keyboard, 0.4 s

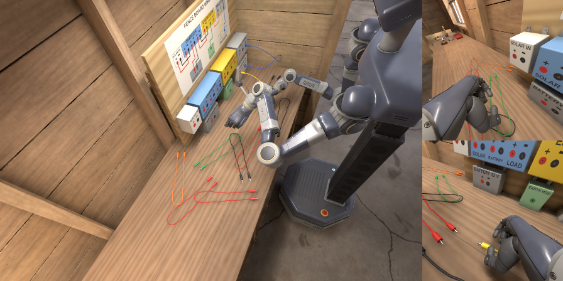R 168 1019 923, -13 90 -42, -96 0 28, 11, tips 18 29 106, 17 65 108, 6 44 74, -10 40 66, -21 39 59. L -37 867 723, -32 90 29, 68 0 73, 11, tips 17 -29 106, 18 -66 108, 6 -44 74, -10 -40 66, -21 -39 60. Base. Camera 1047, -13 81 58, 99 16 0

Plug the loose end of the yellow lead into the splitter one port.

R> d1 f21 s3 e1
